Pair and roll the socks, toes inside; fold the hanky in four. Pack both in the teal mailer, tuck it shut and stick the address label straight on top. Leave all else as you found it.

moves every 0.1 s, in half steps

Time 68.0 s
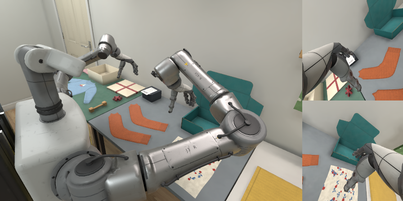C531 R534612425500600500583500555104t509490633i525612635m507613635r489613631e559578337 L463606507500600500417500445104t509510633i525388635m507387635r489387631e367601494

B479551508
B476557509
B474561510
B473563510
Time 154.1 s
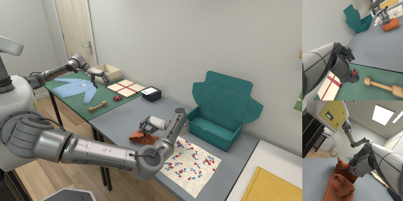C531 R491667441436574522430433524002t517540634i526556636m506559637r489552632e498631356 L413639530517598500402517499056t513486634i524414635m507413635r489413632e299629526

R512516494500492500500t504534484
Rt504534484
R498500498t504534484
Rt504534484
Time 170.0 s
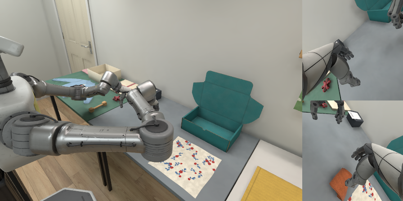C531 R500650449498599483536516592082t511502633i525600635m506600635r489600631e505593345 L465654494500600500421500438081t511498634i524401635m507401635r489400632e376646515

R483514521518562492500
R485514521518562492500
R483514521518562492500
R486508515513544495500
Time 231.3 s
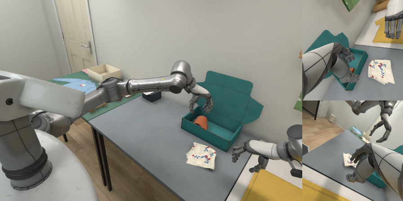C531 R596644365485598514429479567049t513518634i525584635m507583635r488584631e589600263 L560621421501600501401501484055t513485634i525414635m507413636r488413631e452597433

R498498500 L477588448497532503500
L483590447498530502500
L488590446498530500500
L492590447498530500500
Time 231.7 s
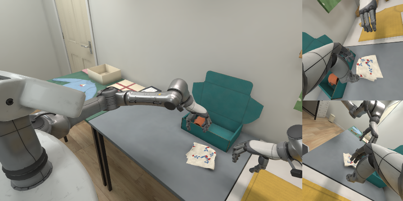C531 R596644365485598514429479567049t513518634i525584635m507583635r488584631e589600263 L558637412500600500400500504055t513485634i525414635m507413635r488413631e449609434

L494590447500530500500
L494592447500530500500
L494590447500530500500
L493586449498528500500e505544487
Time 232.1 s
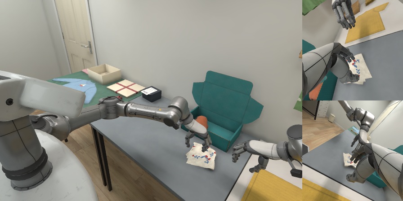C531 R596644365485598514429479567049t513518634i525584635m507583635r488584631e589600263 L557659400500600500404500528055t513485634i525414635m507413636r488413631e449620431

L495554468498518500500
hold
L496496499
hold
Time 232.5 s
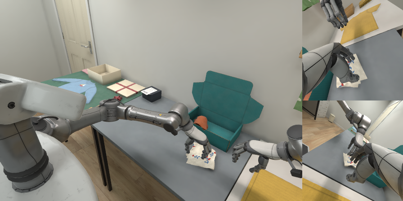C531 R596644365485598514429479567049t513518634i525584635m507583635r488584631e589601263 L557663397500600500406500533055t513485634i525414635m507413635r488413631e449623430

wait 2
R498498500 L498498500
R500496498 L498498498
hold
L498496500
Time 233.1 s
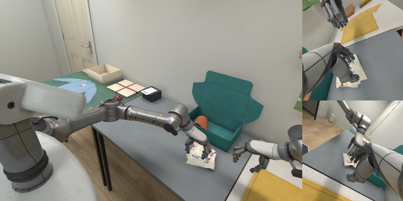C531 R596643365485598514429479567049t513518634i525584635m507583635r488584631e589601263 L557663397500600500406500533055t513485634i525414635m507413635r488413631e449623430

hold
hold
L496524499500502498500t501496500i500503500m500504500r500503500
L497550497500504498500t501495500i500505500m500505500r500505500
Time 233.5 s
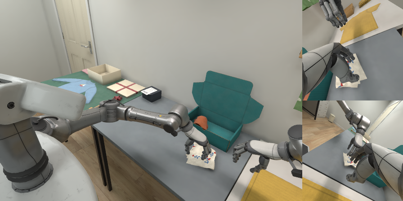C531 R596643365485598514429479567049t513518634i525584635m507583635r488584631e589600263 L557665397500600500406500533054t513485634i525414635m507414636r488413631e449624430

L497560495498506498500t501495500m500505500
L497550495499506496500t501496500i500505500m500505500r500505500
L497542497t501496500i500504500m500505500r500505500
L498532500t501496500i500504500m500505500
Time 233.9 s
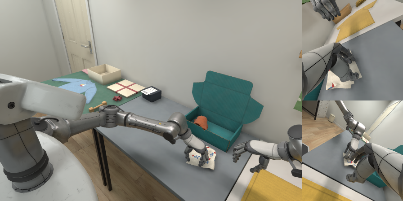C531 R596643365485598514429479567049t513518634i525584635m507583635r488584631e589601263 L557677396502600499407502537040t514478634i525421635m507422635r488421631e448631428

L498518500t501496500i500504500m500505500r500504500
Lt501496500i500504500m500505500r500504500
Li500504500m500505500r500504500
R498500502 Lt501495500i500504500m500505500r500504500
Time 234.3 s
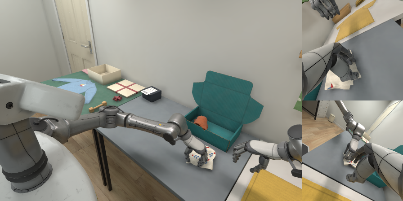C531 R596643365485598514429479567049t513518634i525584635m507583635r488584631e589601264 L557678396502600500407502537034t514477634i525426635m507427635r488426631e448632427

L498506500500500502500i500504500m500505500r500504500
Lt501494500i500504500m500505500r500504500
L498504500500500502500t501494500i500504500m500505500r500504500
Lt501494500i500504500m500505500r500504500
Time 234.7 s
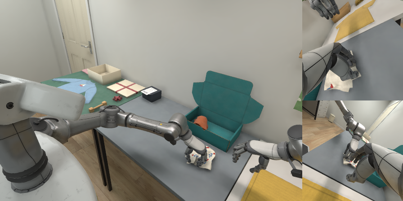C531 R596644365485598514429479567049t513518634i525584635m507583635r488584631e589601264 L557678396501600500407501537025t515474635i525431635m507433635r488431631e449631427

Lt501493500i500504500m500505500r500504500
L496504499500500502500t501493500i500504500m500504500r500504500
Lt501493499i500504500m500504500r500504500
L498504500502500502500t501492499i500505500m500504500r500504500
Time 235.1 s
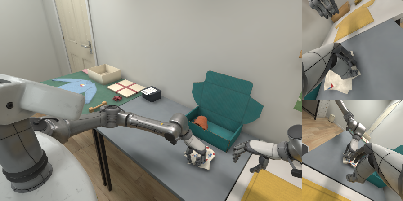C531 R596643365485598514429479567049t513518634i525584635m507583635r488584631e589601264 L557678396499600500407499537015t515469635i525436635m507439635r488435631e449631427

L498502500t501492499i500505500m500504500r500504500
L496502499500500500500t501495500i500505500m500504501r500504500
Lt501495500i500505500m500504500r500504500
Lt501494500i500505500m500504500r500504500
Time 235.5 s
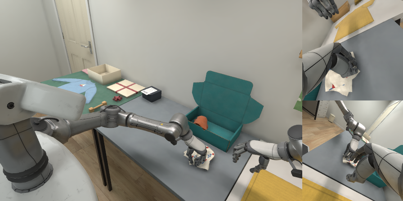C531 R596643365485598514429479567049t513518634i525584635m507583635r488584631e589601264 L557678396499600500407499537004t516463634i525442635m507444635r489440631e449631427

Lt501495500i500505500m500504500r500504500
Lt501495500i500505500m500504501r500504500
Lt501493500i500506499m500504501r500504500
Lm500501500r500505500
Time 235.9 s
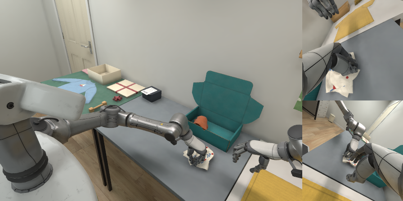C531 R596643365485598514429479567049t513518634i525584635m507583635r488584631e589601264 L557677396500600500407499537000t517461636i525446636m507446636r489445631e449630427

Lt501492498m500502499
Lt503478493i497511496m499507497
Lt504467486i495517492m499511495
Lt505462482i494520490m499513494
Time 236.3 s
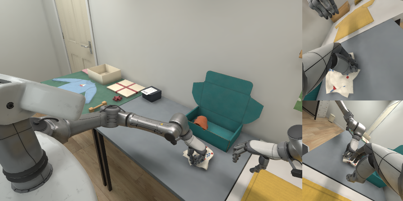C531 R596643365485598514429479567049t513518634i525584635m507583635r488584631e589601264 L557677396499600500407499537000t517459636i525446636m506447636r489448631e449630427

Lt505463482
Lt505464482
Lt505464482
Lt505463482
Lt505463483
Lt505463483
